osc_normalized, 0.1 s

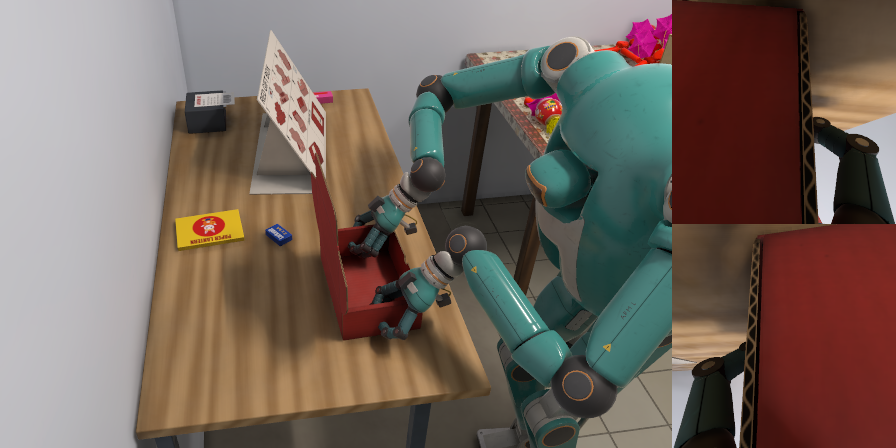R 508 -138 24, 67 3 -74, -2 100 2, 5, tips 0 -11 128, 12 10 129, -12 11 130. L 493 97 23, 66 4 -75, -6 100 0, 5, tips 0 12 126, 12 -10 128, -12 -10 130. Base. Camera 674 889 915, -10 -78 -62, -99 13 0

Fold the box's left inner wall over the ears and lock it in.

[0.000, 0.000, 0.000, 0.000, 0.000, 0.000, 1.00, 0.000, 0.000, 0.000, 0.000, 0.000, 0.000, 0.000, 0.000, 0.000, -0.001, 0.001, -0.009, 0.010, 0.006, 0.000, 1.00, 0.000, 0.000, 0.000, 0.000, 0.000, 0.000, 0.000, 0.000, 0.000, 0.000, 0.000, 0.000]
